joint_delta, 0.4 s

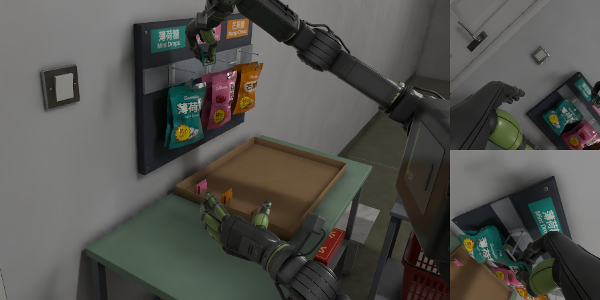R joints 115 12 -79 45 48 -110 28, 611 -239 489, -18 -43 -88, 93 -37 -1, 4, tips 15 36 123, 23 56 125, 6 56 125, -10 43 56, -22 41 51. L joints 2 26 1 127 72 -36 55, 458 130 289, 23 -97 2, -97 -23 -10, 96, tips 15 12 123, 21 -106 124, 4 -106 125, -13 -107 122, -28 -104 102. Torso joints 435. Base. Camera 395 786 699, 13 -90 -41, -98 -17 6

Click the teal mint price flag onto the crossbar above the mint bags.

R506419487299475585428496t509550464i494471483m497471480r499500500l501500501 L499500500501501500500500 B500500500
